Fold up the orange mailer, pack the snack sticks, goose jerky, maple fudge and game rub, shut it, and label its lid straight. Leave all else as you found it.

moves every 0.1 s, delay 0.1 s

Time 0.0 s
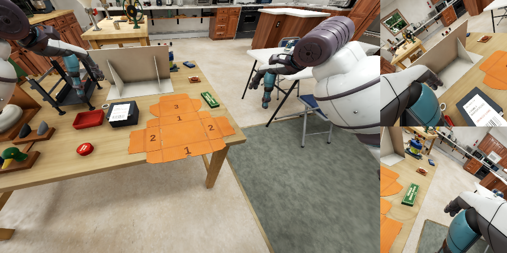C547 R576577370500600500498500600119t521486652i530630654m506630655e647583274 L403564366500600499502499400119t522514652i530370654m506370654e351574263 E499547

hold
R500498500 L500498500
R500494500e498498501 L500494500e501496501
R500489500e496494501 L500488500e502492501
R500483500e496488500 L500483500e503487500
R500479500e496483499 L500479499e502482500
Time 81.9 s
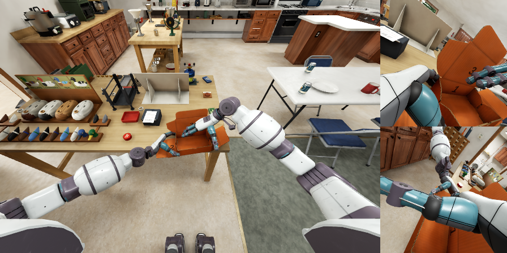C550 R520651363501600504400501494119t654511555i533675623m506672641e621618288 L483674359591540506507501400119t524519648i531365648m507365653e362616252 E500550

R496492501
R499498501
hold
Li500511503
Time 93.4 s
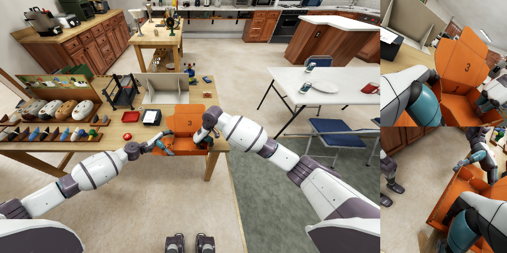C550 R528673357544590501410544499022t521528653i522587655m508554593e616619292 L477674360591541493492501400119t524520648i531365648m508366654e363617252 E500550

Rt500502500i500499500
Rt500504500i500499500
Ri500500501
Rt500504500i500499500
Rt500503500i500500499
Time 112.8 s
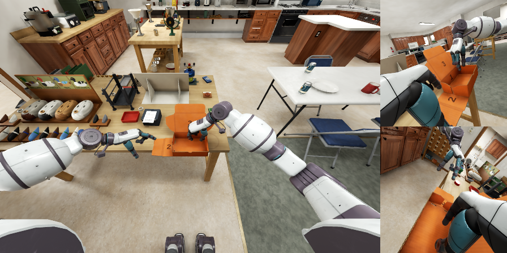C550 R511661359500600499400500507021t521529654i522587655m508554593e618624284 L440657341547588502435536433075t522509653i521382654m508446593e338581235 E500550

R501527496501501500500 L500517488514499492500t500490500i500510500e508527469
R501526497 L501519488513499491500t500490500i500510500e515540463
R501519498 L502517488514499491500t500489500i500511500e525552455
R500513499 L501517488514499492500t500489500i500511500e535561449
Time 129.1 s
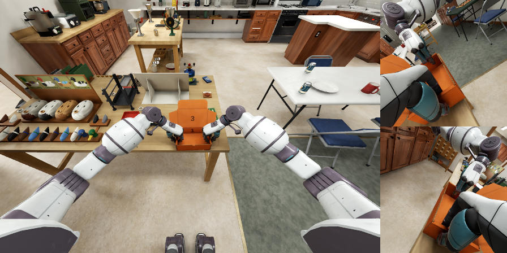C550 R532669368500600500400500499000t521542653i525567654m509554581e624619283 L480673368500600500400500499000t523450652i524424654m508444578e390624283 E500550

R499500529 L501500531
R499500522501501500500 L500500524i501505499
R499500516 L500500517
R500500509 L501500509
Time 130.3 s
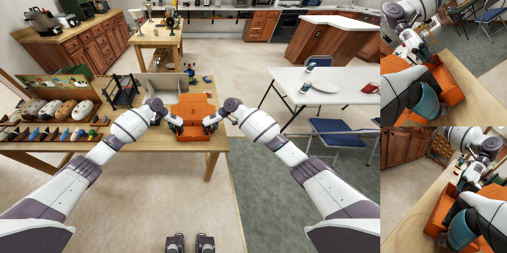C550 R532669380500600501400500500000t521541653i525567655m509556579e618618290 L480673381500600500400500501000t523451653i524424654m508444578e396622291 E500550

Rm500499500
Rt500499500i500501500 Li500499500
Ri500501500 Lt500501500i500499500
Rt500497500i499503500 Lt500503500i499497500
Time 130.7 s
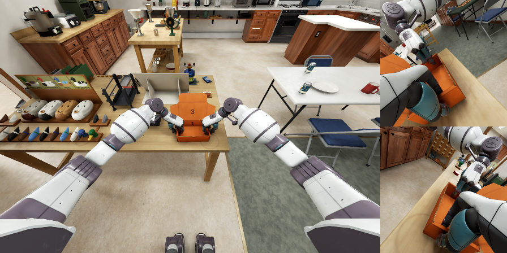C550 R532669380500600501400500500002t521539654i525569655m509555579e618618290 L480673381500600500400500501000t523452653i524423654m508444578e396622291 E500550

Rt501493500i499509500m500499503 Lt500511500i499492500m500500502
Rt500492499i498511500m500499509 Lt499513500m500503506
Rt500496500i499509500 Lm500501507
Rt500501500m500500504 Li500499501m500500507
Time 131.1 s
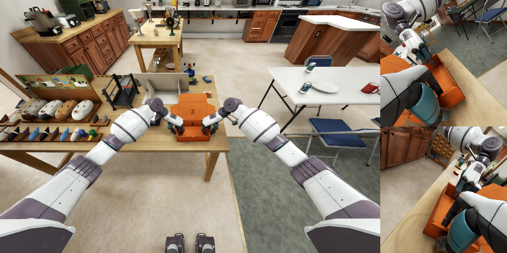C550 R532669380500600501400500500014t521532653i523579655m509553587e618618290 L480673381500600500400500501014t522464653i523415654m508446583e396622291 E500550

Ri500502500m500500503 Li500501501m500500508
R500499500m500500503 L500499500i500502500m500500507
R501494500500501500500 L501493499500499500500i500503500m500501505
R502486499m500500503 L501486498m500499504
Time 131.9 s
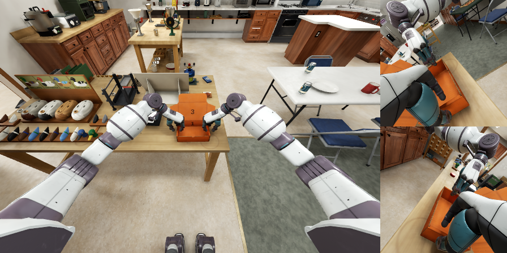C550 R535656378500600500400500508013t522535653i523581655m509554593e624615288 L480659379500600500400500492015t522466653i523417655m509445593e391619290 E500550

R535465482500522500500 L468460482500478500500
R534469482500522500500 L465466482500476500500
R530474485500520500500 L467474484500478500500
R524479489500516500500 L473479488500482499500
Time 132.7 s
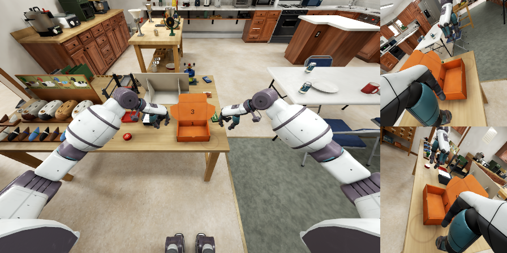C550 R555638369500600500413500550013t522535653i523581655m509554593e645606271 L461640369500600500414500450015t522466653i523417655m509445593e371614273 E500550

L500500501500500500500
hold
hold
hold
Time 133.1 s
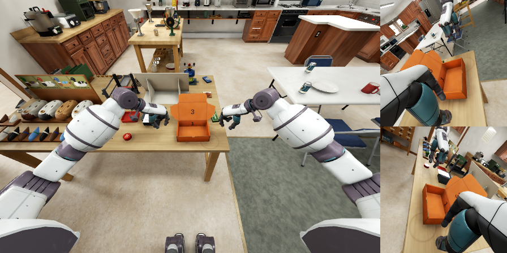C550 R555638369500600500413501550013t522535653i523581655m509554593e645606271 L461640369500600500414500450015t522466653i523417655m509445593e371614273 E500550

hold
R501499500 L500499500
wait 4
Lt499506501i500492501m500500505
Lt499521503i501478503m499497526
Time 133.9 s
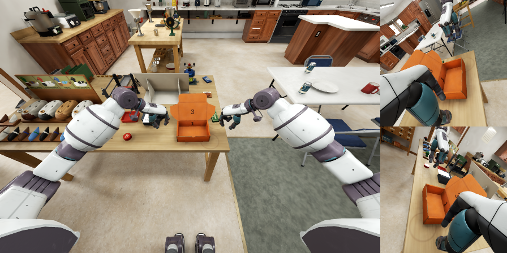C550 R555638369500600500413501550013t522535653i523581655m509554593e645606271 L461639369500600500414500450015t522466653i523417655m509445593e371614274 E500550

Lt500533501i501463500m497470551
Lt501539498i505466498m497431553
Lt501529496i506476496m499430532
Li505488497m501462508
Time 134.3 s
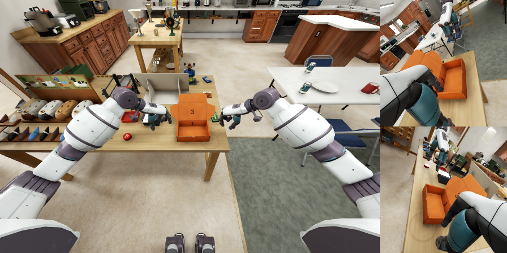C550 R555638369500600500413501550013t522535653i523581655m509554593e645606271 L461639369500600500414500450096t521505654i526378656m505399653e371614274 E500550

Lm500484499
hold
Ri500501500 Lm500494500
Rt500494501i500509502m499501506
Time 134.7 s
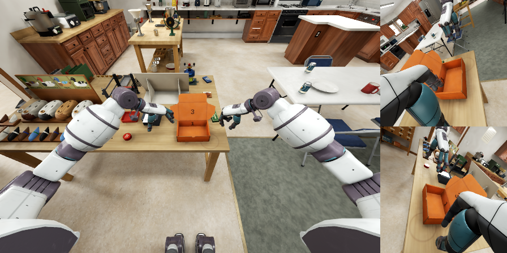C550 R555638369500600500413501550013t522535653i523581655m509554593e645606271 L461639369500600500414500450119t522514652i529373654m506371654e371614274 E500550

Rt499479503i501521503m498505527
Rt500466502i502537501m497532552
Rt501463498i504537497m498561553
Rt501471495m499568531
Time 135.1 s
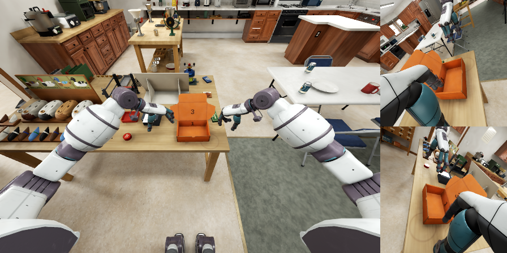C550 R555638369500600500413501550063t521508656i525612658m507571636e645606271 L461639369500600500414500450119t522514652i529373654m506370655e371614274 E500550

Rt500484496i505511497m499538509
Ri503504499m500520500
hold
Rm500506499
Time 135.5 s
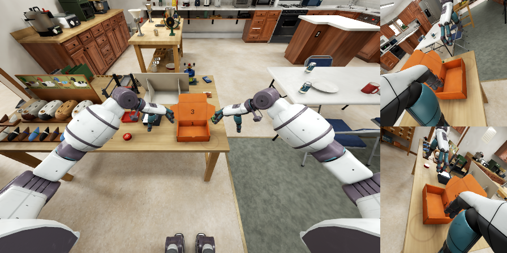C550 R555638369500600500413501550119t521487652i530628654m506626655e645606271 L461639369500600500414500450119t522514652i529373654m506370655e371614274 E500550

hold
hold
R500500491
R500500481
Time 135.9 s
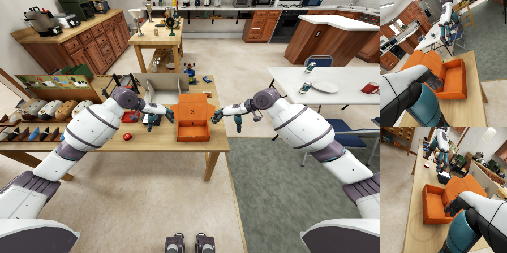C550 R555638369500600500413501550119t521487652i530629654m506630654e645606271 L461639369500600500414500450119t522514652i529373654m506370655e371614274 E500550

R500500469
R500500461
R499499452
R500499447
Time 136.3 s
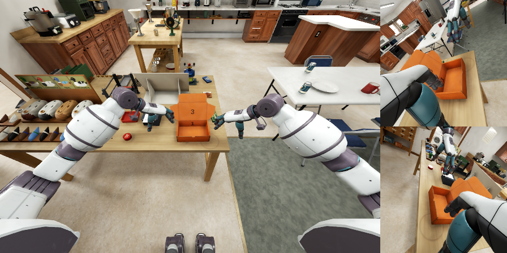C550 R555638354501600500413500550119t521487652i530630654m506630654e652602260 L461639369500600500414500450119t522514652i529373654m506370655e371614273 E500550

R500500447
R500501452
R499500460
R499500468
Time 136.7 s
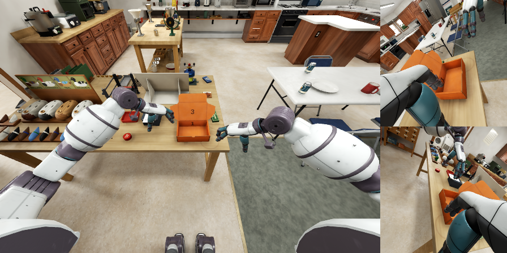C550 R555638334501600500413500550119t521487652i530630654m506630654e661594247 L461639370500600500414500450119t522514652i529373654m506370655e371614274 E500550

R500500481
hold
hold
hold
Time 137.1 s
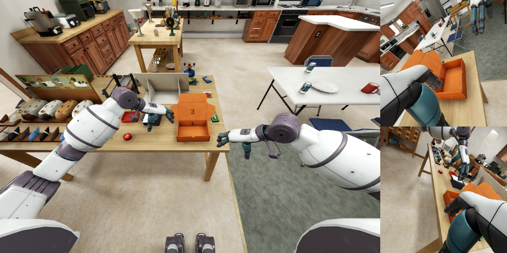C550 R555638329500600500413500550119t521487652i530630654m506630654e663591243 L461639369500600500414500450119t522514652i529373654m506370655e371614274 E500550

hold
hold
hold
B500499501
B500497502
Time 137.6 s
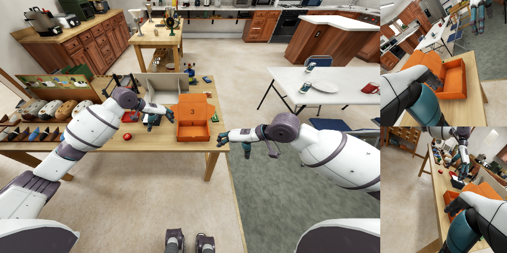C550 R555638329500600500413500550119t521487652i530630654m506630654e663591243 L461639369500600500414500450119t522514652i529373654m506370655e371614274 E500550

B500495503
B500494504
B500493505
B500492506
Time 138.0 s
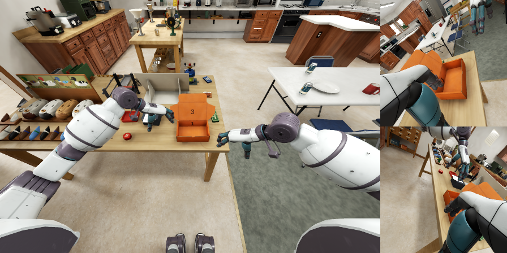C550 R555638329500600500413500550119t521487652i530630654m506630654e663591243 L460639369500600500414500450119t522514652i529373654m506370655e371614274 E500550

B500491507
B500490508
B500488509
L501500500 B500487510
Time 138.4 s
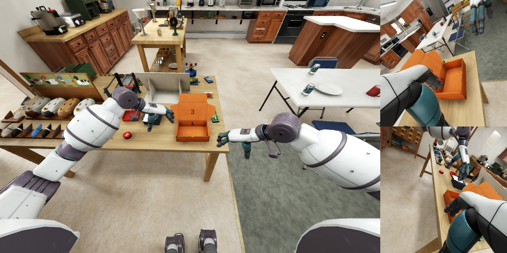C550 R555638329501600500413501550119t521487652i530630654m506630654e663591243 L461639369500600500414500450119t522514652i529373654m506370655e371614273 E500550

B500485511
B500484512
B500483513
B500482514
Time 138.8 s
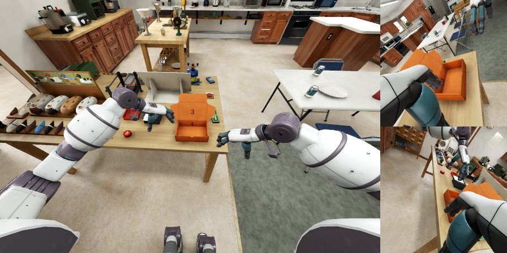C550 R555638329500600500413501550119t521487652i530630654m506630654e663591243 L461639369500600500414500450119t522514652i529373654m506370655e371614274 E500550

B500481515
B500480516
B501478516
B501477517
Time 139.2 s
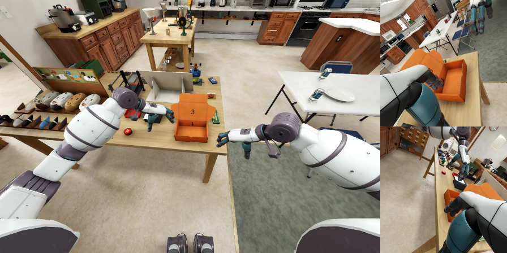C550 R555638329501600500413501550119t521487652i530630654m506630654e663591243 L461639370500600500414500450119t522514652i529373654m506370655e371614274 E500550

B500476518
B500475519
B500474520
B500473521
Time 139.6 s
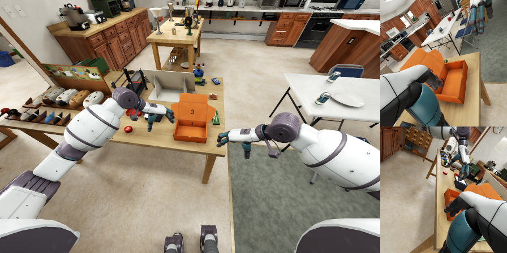C550 R555638329500600500413501550119t521487652i530630654m506630654e663591244 L461639370500600500414500450119t522514652i529373654m506370655e371614274 E500550

B500472522
B501470522
B501469523
B501469523
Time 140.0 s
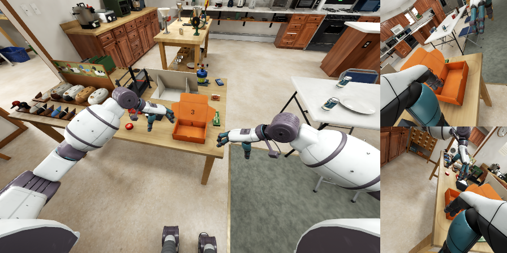C550 R555638329501600500413501550119t521487652i530630654m506630654e663591243 L461639369500600500414500450119t522514652i529373654m506370655e371614274 E500550

B500468524
B500467525
B500466526
B501465526
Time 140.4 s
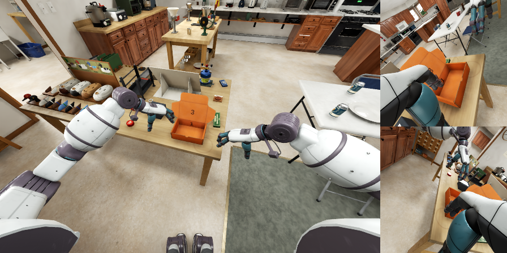C550 R555638329501600500413501550119t521487652i530630654m506630654e663591244 L461639370500600500414500450119t522514652i529373654m506370655e371614274 E500550

B501464527
B501463528
B501463528
B501462528
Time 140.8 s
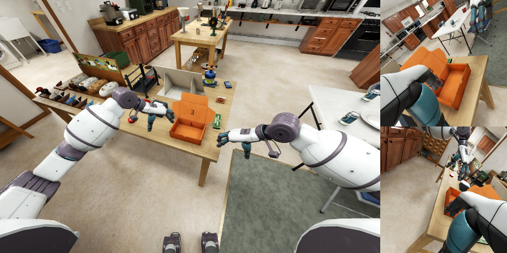C550 R555638329500600500413501550119t521487652i530630654m506630654e663591243 L461639369500600500414500450119t522514652i529373654m506370655e371614273 E500550

B501462529
B501461530
B501460531
B501459531
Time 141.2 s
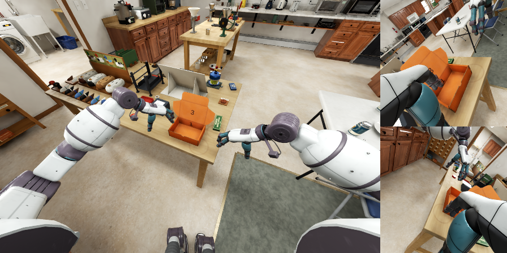C550 R555638329501600500413501550119t521487652i530630654m506630654e663591243 L461639369500600500414500450119t522514652i529373654m506370655e371614274 E500550

B501459531
B501458531
B501458532
B501458532
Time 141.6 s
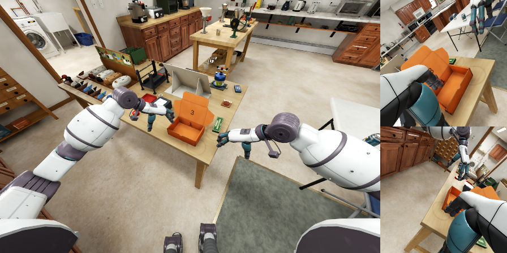C550 R555638329501600500413501550119t521487652i530630654m506630654e663592244 L461639370500600500414500450119t522514652i529373654m506370655e371614274 E500550

B501457532
B501456533
B501456533
B501456534
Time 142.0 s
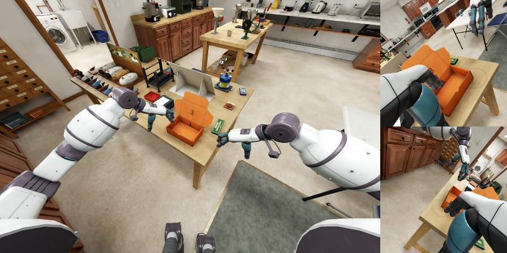C550 R555638329501600500413501550119t521487652i530630654m506630654e663591244 L461639369500600500414500450119t522514652i529373654m506370655e371614274 E500550

B501456533
B501456534
B501456534
B501455534
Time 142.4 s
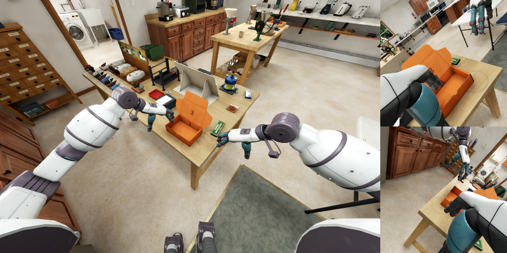C550 R555638329501600500413501550119t521487652i530630654m506630654e663591243 L461639369500600500414500450119t522514652i529373654m506370655e371614274 E500550

B501455534
B501455534
B501455534
B501455534
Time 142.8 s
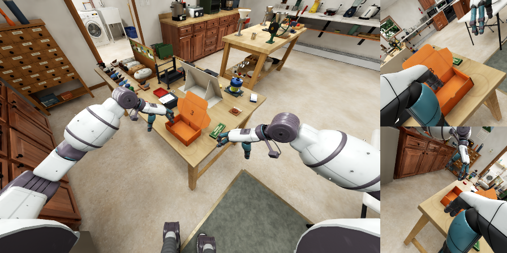C550 R555638329500600500413501550119t521487652i530630654m506630654e663592243 L461639370500600500414500450119t522514652i529373654m506370655e371614274 E500550

B501455534
B501455534
B501455534
B501455533
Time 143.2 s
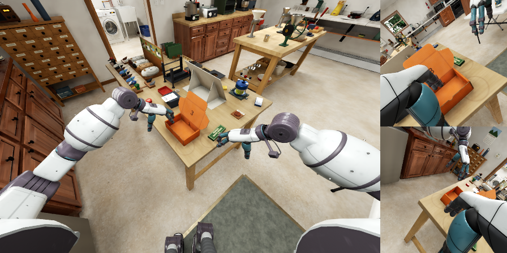C550 R555638329501600500413501550119t521487652i530630654m506630654e663591244 L461639369500600500414500450119t522514652i529373654m506370655e371614274 E500550

B501456533
B501456533
B501456534
B501456533
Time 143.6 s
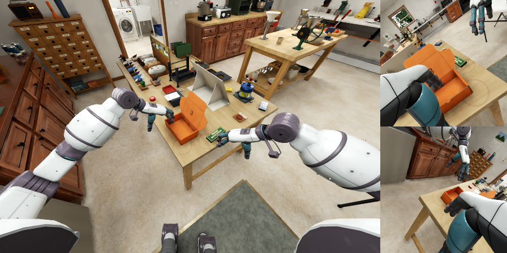C550 R555638329501600500413501550119t521487652i530630654m506630654e663591243 L461639369500600500414500450119t522514652i529373654m506370655e371614274 E500550

B501457533
B501457532
B501458532
B501458532
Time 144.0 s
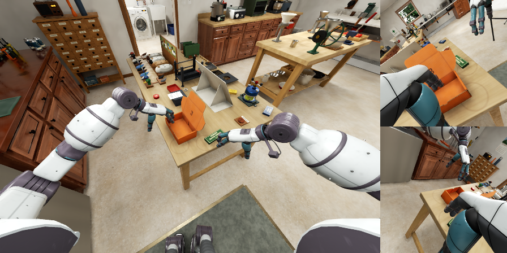C550 R555638329500600500413501550119t521487652i530630654m506630654e663591243 L461639369500600500414500450119t522514652i529373654m506370655e371614274 E500550

B501459531
B501459531
B501460530
B501460530
